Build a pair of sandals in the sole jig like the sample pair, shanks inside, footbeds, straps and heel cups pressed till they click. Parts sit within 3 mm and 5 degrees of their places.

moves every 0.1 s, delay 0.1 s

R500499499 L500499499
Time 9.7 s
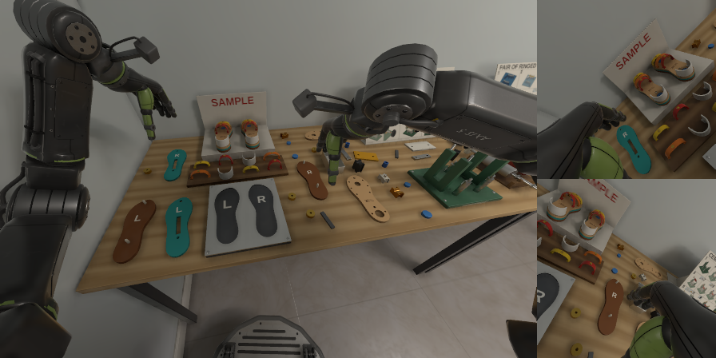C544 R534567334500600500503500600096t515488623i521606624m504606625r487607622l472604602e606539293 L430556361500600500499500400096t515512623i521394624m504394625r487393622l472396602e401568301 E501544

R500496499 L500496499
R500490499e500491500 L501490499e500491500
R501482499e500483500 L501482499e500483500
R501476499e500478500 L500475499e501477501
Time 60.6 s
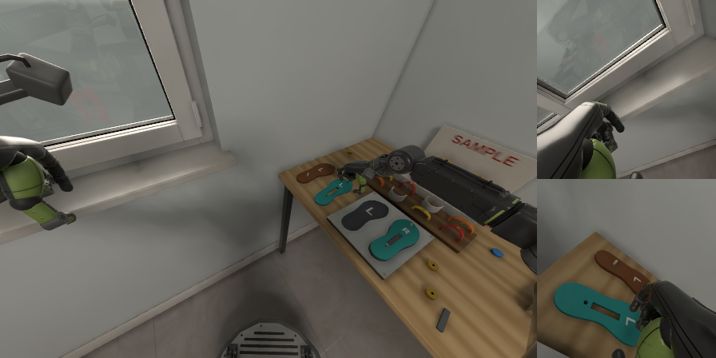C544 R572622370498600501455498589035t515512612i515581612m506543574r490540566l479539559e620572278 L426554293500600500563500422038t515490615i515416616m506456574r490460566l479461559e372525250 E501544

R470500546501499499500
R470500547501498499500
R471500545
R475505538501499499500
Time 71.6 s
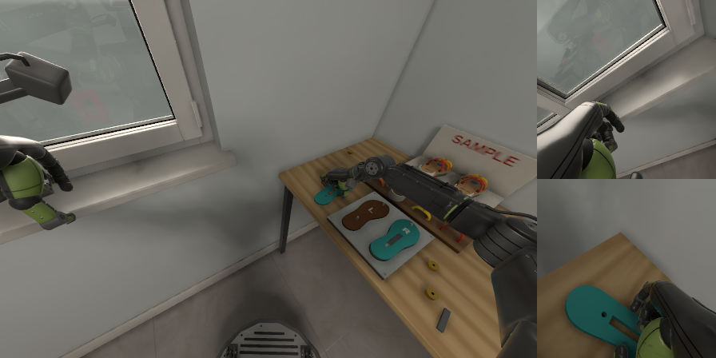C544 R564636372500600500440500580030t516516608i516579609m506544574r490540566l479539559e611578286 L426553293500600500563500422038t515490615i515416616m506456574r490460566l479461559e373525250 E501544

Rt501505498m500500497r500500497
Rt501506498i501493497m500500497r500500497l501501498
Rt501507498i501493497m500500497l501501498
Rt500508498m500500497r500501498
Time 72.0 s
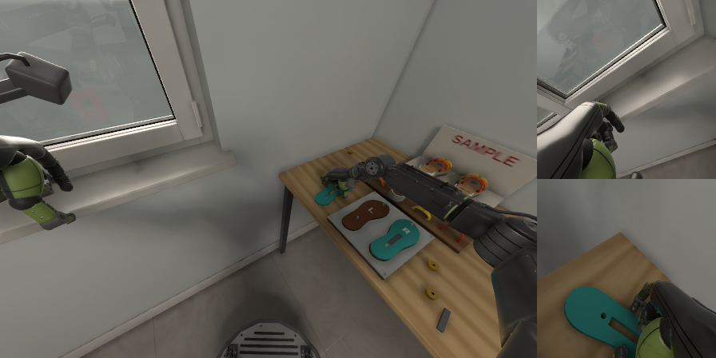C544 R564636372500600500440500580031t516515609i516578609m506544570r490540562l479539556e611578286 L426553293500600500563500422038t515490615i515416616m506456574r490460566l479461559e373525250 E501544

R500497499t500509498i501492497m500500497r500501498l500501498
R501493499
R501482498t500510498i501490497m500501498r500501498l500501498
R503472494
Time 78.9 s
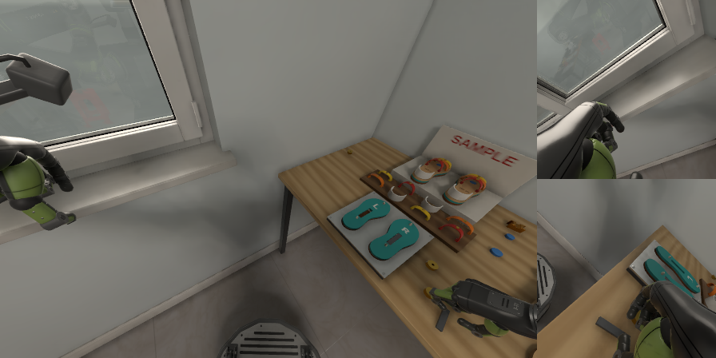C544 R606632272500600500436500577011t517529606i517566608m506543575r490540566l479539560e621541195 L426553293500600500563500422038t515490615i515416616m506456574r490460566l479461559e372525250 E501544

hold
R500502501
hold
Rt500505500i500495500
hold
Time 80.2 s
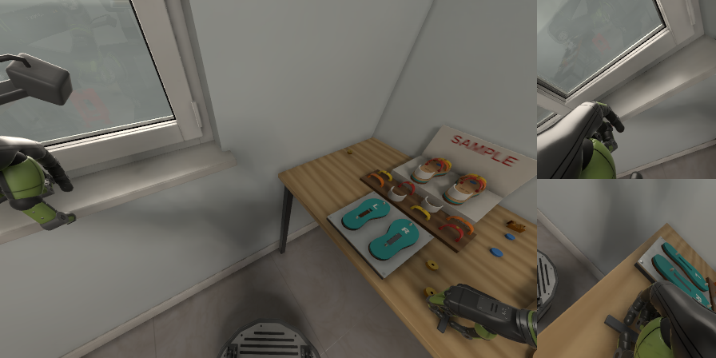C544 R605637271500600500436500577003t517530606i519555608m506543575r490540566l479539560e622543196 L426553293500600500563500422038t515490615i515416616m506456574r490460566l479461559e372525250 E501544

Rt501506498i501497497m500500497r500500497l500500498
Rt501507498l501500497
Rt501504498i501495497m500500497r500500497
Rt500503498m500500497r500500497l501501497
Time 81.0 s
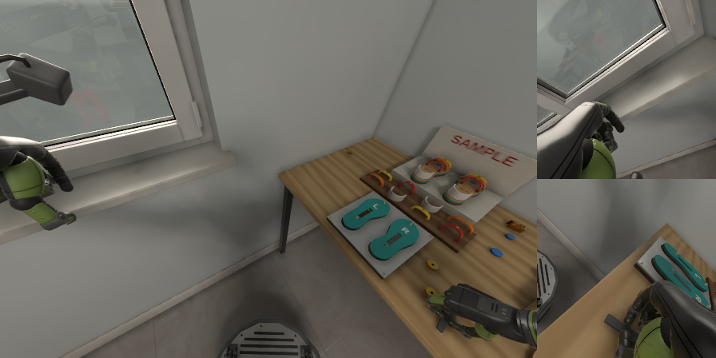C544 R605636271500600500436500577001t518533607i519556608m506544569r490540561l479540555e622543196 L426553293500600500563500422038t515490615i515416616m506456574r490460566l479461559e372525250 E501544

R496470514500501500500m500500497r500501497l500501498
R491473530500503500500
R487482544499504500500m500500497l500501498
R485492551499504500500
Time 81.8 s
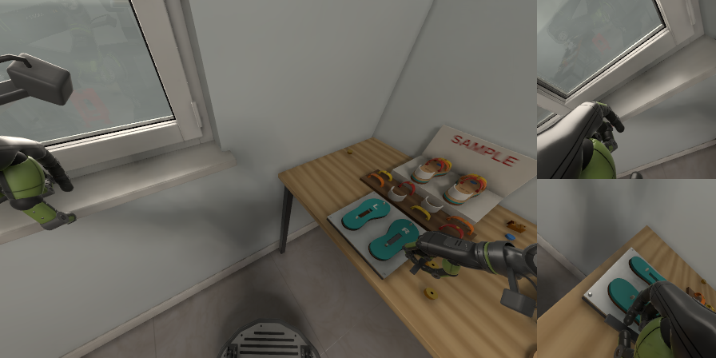C544 R597623301500600499442501581002t518533607i519556608m507544563r490541556l478541551e631543218 L426553293500600500563500422038t515490615i515416616m506456574r490460566l479461559e372525250 E501544

R484498553500505499500
R485498553500504499500
R485498554501504500500
R485498553501505500500
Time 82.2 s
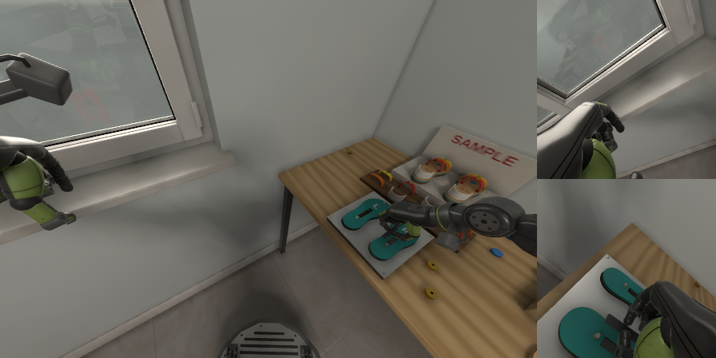C544 R590623324500600499447501585002t518533607i519556608m507545563r490543556l478542551e634556238 L426553293500600500563500422038t515490615i515416616m506456574r490460566l479461559e372525250 E501544

R487502543501504499500
R492509525
R497510511e497504511
hold
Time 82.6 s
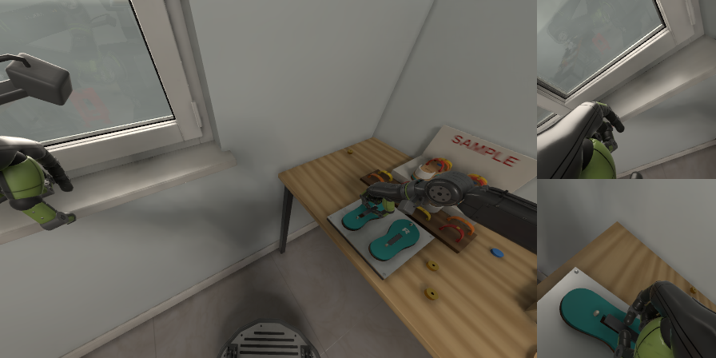C544 R585624342500600500452500588002t518533607i519556608m507545563r490543556l478542551e631566254 L426554293500600500563500422038t515490615i515416616m506456574r490460566l479461559e373525249 E501544

hold
R499500499500501500500
hold
hold
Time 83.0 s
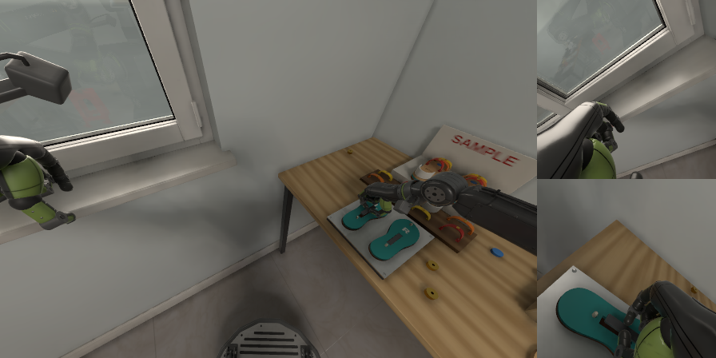C544 R585626343500600500452500588002t518533607i519556608m507545563r490543556l478542551e631566256 L426553293500600500563500422038t515490615i515416616m506456574r490460566l479461559e372525250 E501544

R500499499
hold
hold
R500499498
hold
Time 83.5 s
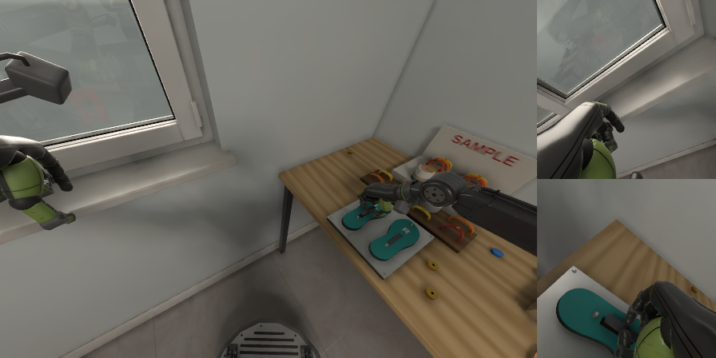C544 R585626343500600500453500588002t518533607i519556608m507545563r490543556l478542551e631566256 L426553293500600500563500422038t515490615i515416616m506456574r490460566l479461559e372525250 E501544

hold
hold
R499504502498497501500
R499508503496495501500
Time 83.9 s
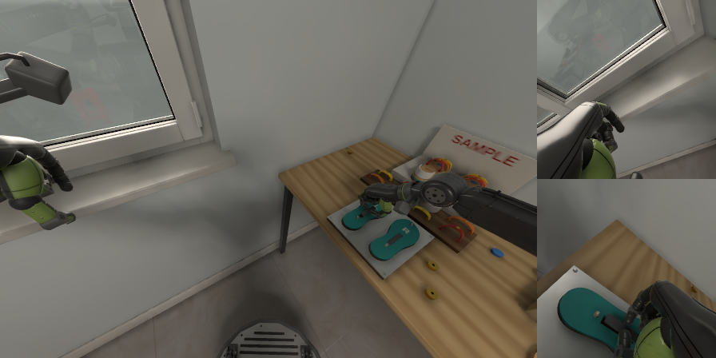C544 R585626343500600500452500588002t518533607i519556608m507545563r490543556l478542551e631566256 L426553293500600500563500422038t515490615i515416616m506456574r490460566l479461559e372525250 E501544

R499507502497497501500
R499504501
R499502500
R499502500t499503497i501495498
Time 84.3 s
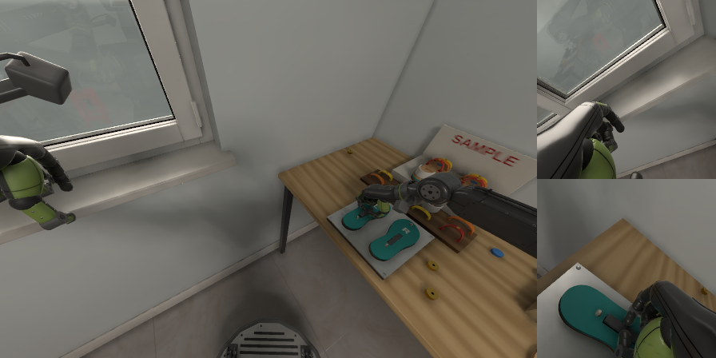C544 R584629343499600496449503586002t518533607i519556608m507545563r490543556l478542551e630567258 L426553293500600500563500422038t515490615i515416616m506456574r490460566l479461559e372525250 E501544

R500501499
hold
R500501499
R500501500
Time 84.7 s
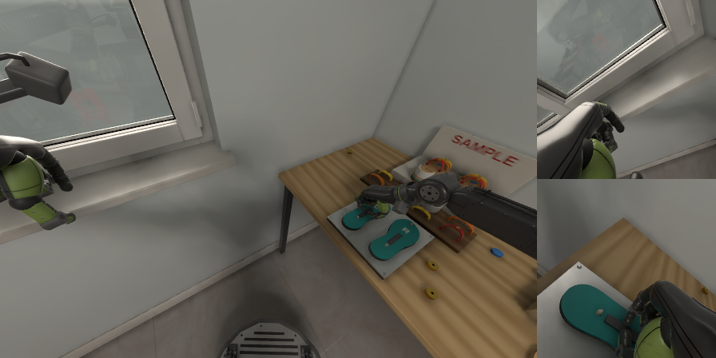C544 R584630343499600496449503586002t517534606i519556609m507545563r490543556l478542551e630568258 L426553293500600500563500422038t515490615i515416616m506456574r490460566l479461559e373525250 E501544

hold
hold
hold
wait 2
R499500501
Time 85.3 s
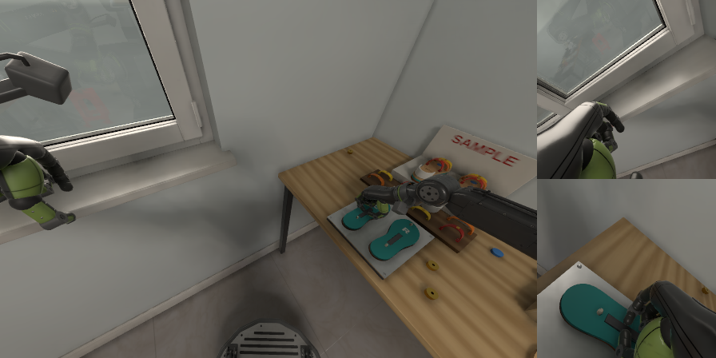C544 R584630343499600496449503586001t517534606i519556609m507545563r490543556l478542551e630568258 L426553293500600500563500422038t515490615i515416616m506456574r490460566l479461559e373525250 E501544

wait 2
R500500500
hold
Rt499501499i500497498
Rt500499500i500499500
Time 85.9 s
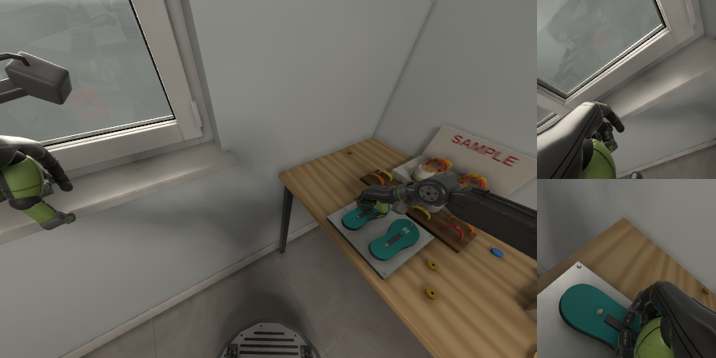C544 R584630344499600496449502586002t518534606i519556609m507545563r490543556l478542551e630568258 L426553293500600500563500422038t515490615i515416616m506456574r490460566l479461559e372525250 E501544

Rt500498500i500502500
Rt500495501i500505500
Rt500494500i499511500m500499503r500499502l500499501
Rt500498499i499511499m500499506r501497503l500499503
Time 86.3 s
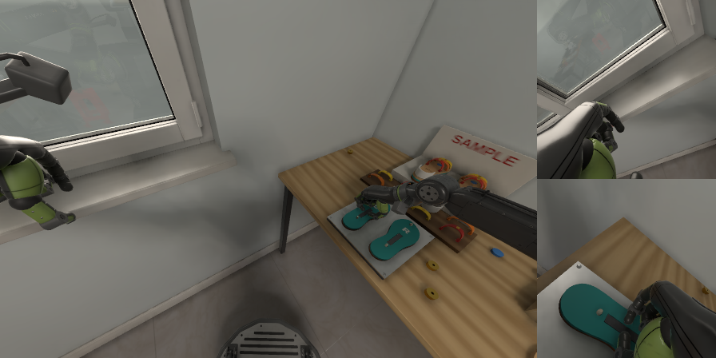C544 R584630343499600496449503586006t517530607i519558608m507545563r490543556l478542551e630568258 L426553293500600500563500422038t515490615i515416616m506456574r490460566l479461559e373525250 E501544

Rt500500499m500500507r500498506
Ri499505499m500500506r500499504l501498506
R500496500i499499500m500500506l500500503
R500491499i500497500r500500502l500500503
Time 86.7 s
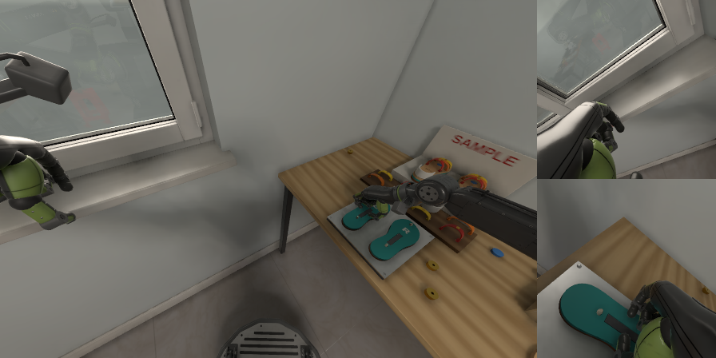C544 R584630343499600496449503586012t517529606i517569607m507544571r490540561l478539556e630568258 L426553293500600500563500422038t515490615i515416616m506456574r490460566l479461559e372525250 E501544

R505483503r500500502l500500502
R515477509i500498500r500500502l501499503
R517480510r500500502
R509489506r500500502
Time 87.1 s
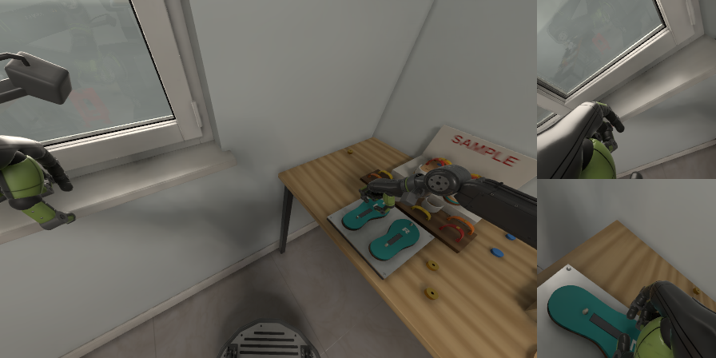C544 R588623346499600497449502586010t517529606i517565608m507544574r490540564l478539559e630566258 L426553293500600500563500422038t515490615i515416616m506456574r490460566l479461559e373525250 E501544

R502497501r500500502
hold
hold
R495483497500498500500 L509494508500503500500t500498499i500501500
R491466495501497500500 L519489518500506500500t500494499i501507499m500500498r500500499l500500499
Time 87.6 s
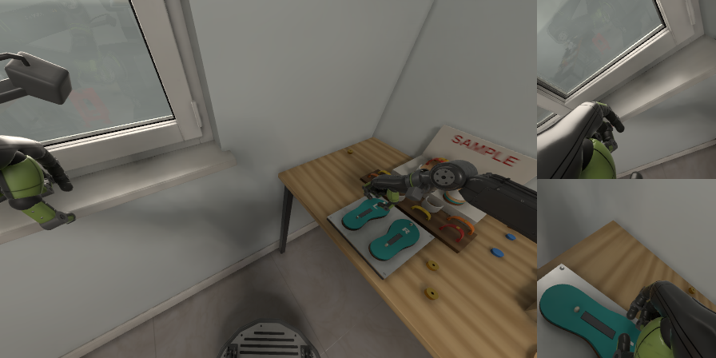C544 R590621347499600496449503586010t517529606i517565608m507544574r490540566l479539560e630566259 L426553293500600500563500422038t515490615i515416616m506456574r490460566l479461559e372525250 E501544

R489457494501497500500 L528491526500509500500t500498499i500502500m500501500r499500500l501500500
R489456493501496499500 L533496531500511500500t500494500i501506499m500500498r500500499l500500499
R488454494501496499500 L535499533500511500500t501490499i501510498m500500497r500500497l501500498
R488454494501496500500 L532500531501510499500t501487498i502513497m500500497e522481523
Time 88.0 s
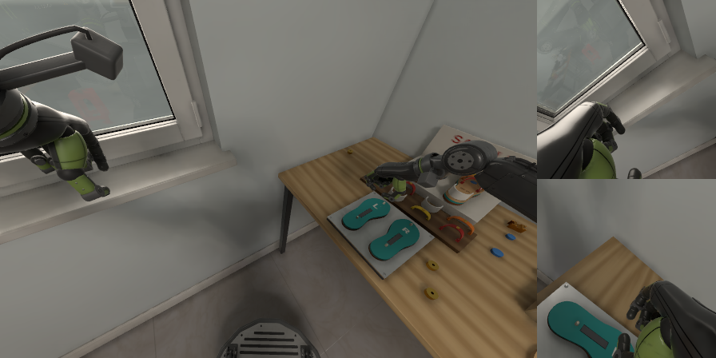C544 R585605344499600498444501583010t517529606i517565608m507544574r490540566l479539560e630562258 L437550304500600499553500415032t515486614i515421615m506457574r490460565l479461559e380515258 E501544

R487455493501496500500 L520500518501506499500t500505497i499495497m500500502r500500502l500500501
R487454492500496500500 L506499505t499506500i499493500m500500502r500500502
R487453492500496499500e497489512 Lt500506495i499494495m500500503r500500502
R488457493501496499500 Lt500505499i500495499r500500501
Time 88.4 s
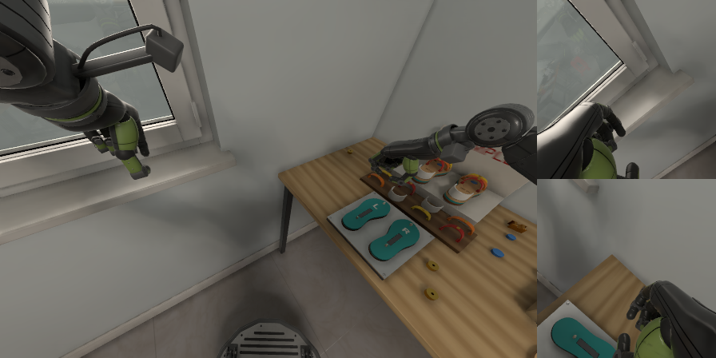C544 R580585341499600499440500580010t517529606i517565608m507544574r490540566l479539560e629559261 L447550312500600499545500411027t515482612i516423612m506456573r490460565l479461559e386509264 E501544

R492474496
hold
hold
hold
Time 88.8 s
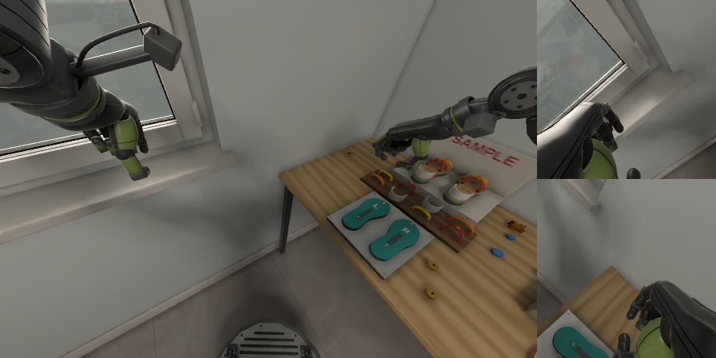C544 R577573340500600500437500578010t517529606i517565608m507544574r490540566l479539560e629556264 L447550313500600500545500411034t516487611i516419611m506457574r490460566l478461559e386510265 E501544

R500499499
hold
L499499498
R499498499 L499499497
hold
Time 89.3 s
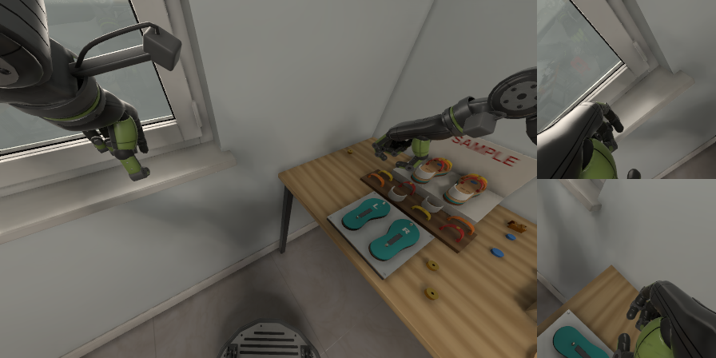C544 R577573340500600500437500578010t517529606i517565608m507544574r490540566l479539560e629556264 L447550312500600500545500411035t516487611i516419611m506457574r490460566l479461559e386510264 E501544

hold
hold
B500499498
B501497493
B502495485
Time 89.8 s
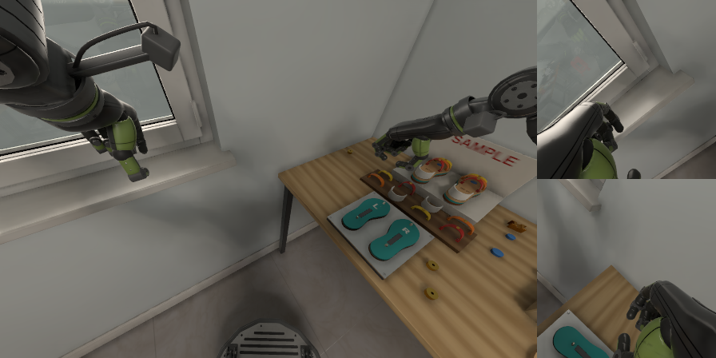C544 R577573340500600500437500578010t517529606i517565608m507544574r490540566l479539560e629556264 L447550312500600500545500411035t516487611i516419611m506457574r490460566l479461559e386510264 E501544

B503491477
B504488469
R502500499 B505485462
B506483455
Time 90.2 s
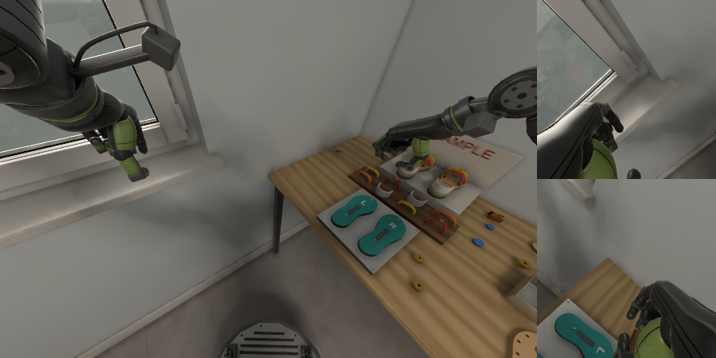C544 R577573340501600500437500578010t517529606i517565608m507544574r490540566l479539560e629556264 L447550312500600500545500411035t516487611i516419611m506457574r490460566l478461559e386510264 E501544

B506480449
B507478443
B508476437
B508474432
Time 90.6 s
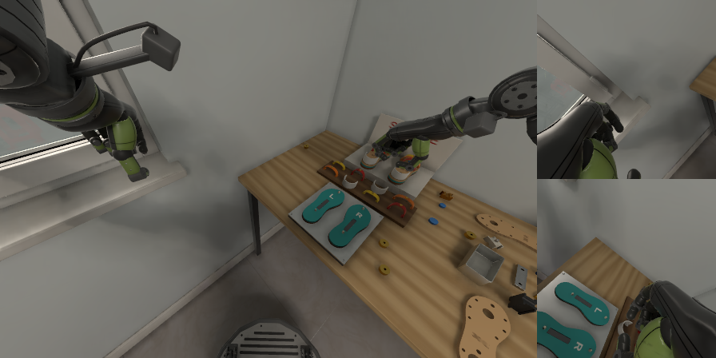C544 R577573340500600500437500578010t517529606i517565608m507544574r490540566l479539560e629556264 L447550312500600500545500411035t516487611i516419611m506457574r490460566l478461559e386510264 E501544

L500499499 B508472428
B508471425
B509470422
B509469420
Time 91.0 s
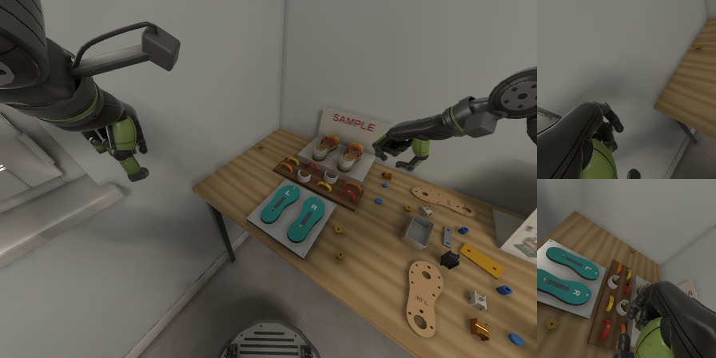C544 R577573340500600500437500578010t517529606i517565608m507544574r490540566l479539560e629556264 L446550312500600500545500411035t516487611i516419611m506457574r490460566l479461559e386510264 E501544

B509468418
B509468417
B509468417
B509469419
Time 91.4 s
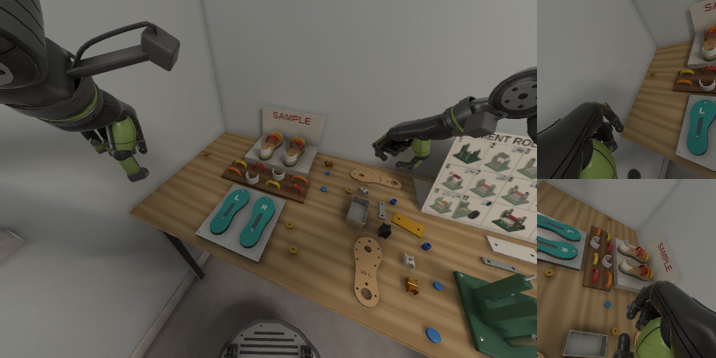C544 R577573340500600500437500578010t517529606i517565608m507544574r490540566l479539560e629556264 L446550312500600500545500411035t516487611i516419611m506457574r490460566l479461559e386510264 E501544

B509469420
B509470423
B508471426
B508473430
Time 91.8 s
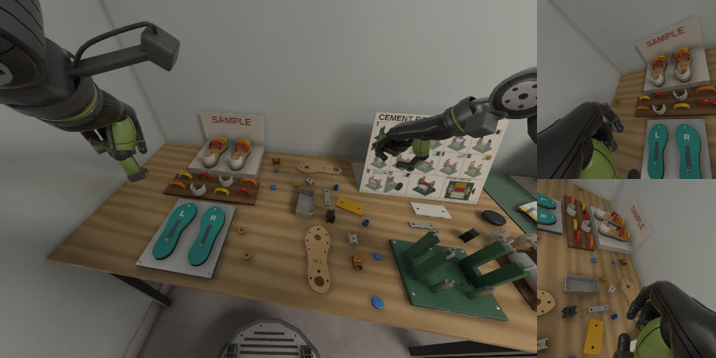C544 R577573340500600500437500578010t517529606i517565608m507544574r490540566l479539560e629556264 L446550312500600500545500411035t516487611i516419611m506457574r490460566l479461559e386510264 E501544

B508475435
B507477440
B506479446
B506482452
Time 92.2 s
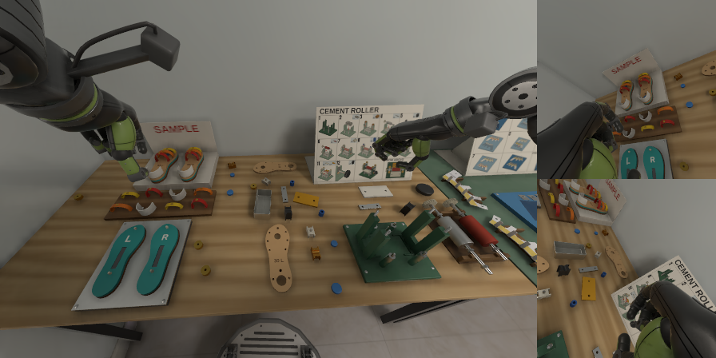C544 R577573340500600500437500578010t517529606i517565608m507544574r490540566l479539560e628556264 L446550312500600500545500411035t516487611i516419611m506457574r490460566l479461559e385510264 E501544

B505485459
B504487466
B503490473
B503493481
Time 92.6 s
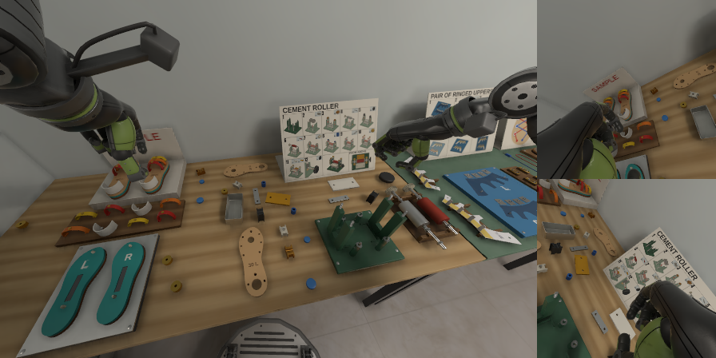C544 R577573340500600500437500578010t517529606i517565608m507544574r490540566l479539560e628556264 L446550312500600500545500411035t516487611i516419611m506457574r490460566l479461559e385510264 E501544

B502496489
hold
hold
hold
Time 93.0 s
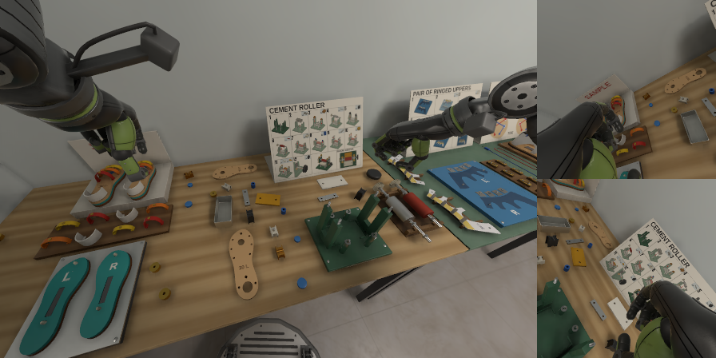C544 R577573340500600500437500578010t517529606i517565608m507544574r490540566l479539560e628556264 L446550312500600500545500411035t516487611i516419611m506457574r490460566l479461559e385510264 E501544

hold
hold
L504514517500501500500
L507529536500503500500
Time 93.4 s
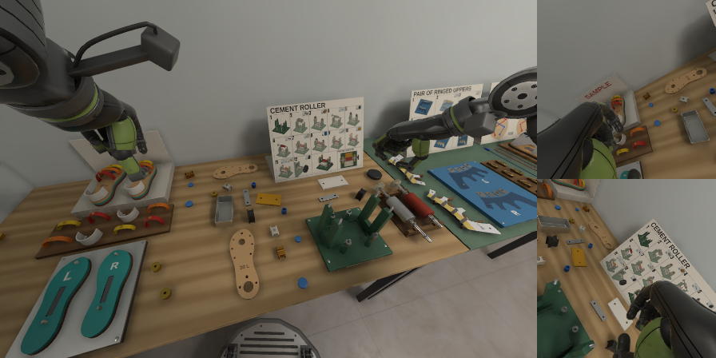C544 R577573340500600500437500578010t517529606i517565608m507544574r490540566l479539560e629556264 L446550312500600500545500411035t516487611i516419611m506457574r490460566l479461559e386510264 E501544

L508535543500503500500
L508535543501503500500e511508527
L508535543501504500500e513509527
L508534542501504500500e513511528
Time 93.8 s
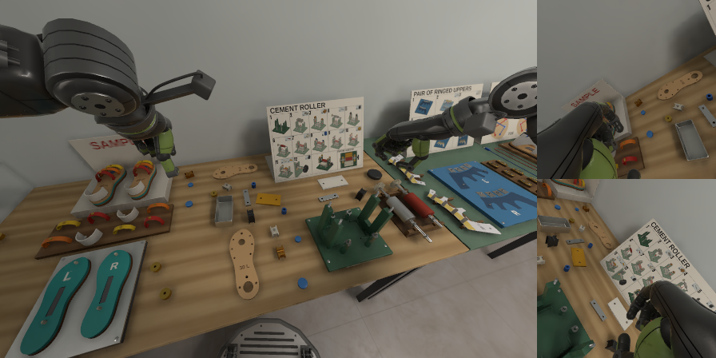C544 R577573340500600500437500578010t517529606i517565608m507544574r490540566l479539560e629556264 L450564329500600499541500409035t515487611i516419611m506457574r490460566l479461559e390513276 E501544

L509534541501503499500e515513528
L509534542501503499500e516514528
L508534542501503500500e517516527
L508534543501503500500e518517527
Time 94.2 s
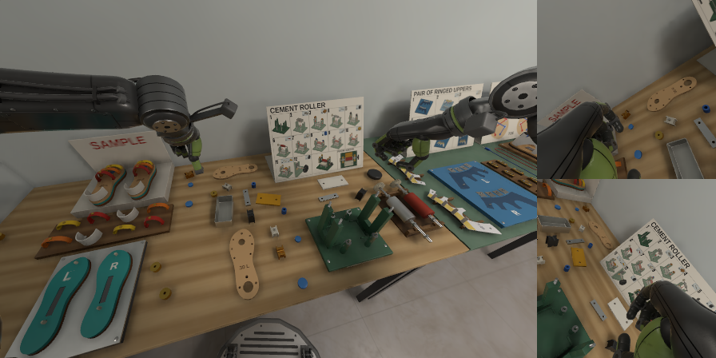C544 R577573340500600500437500578010t517529606i517565608m507544574r490540566l479539560e629556264 L454579348500600499536499407035t515487611i516419611m506457574r490460566l479461559e396518288 E501544

L508534542501503499500e520519526
L508534542501503499500
L508534542501504500500
L508533542502504500500
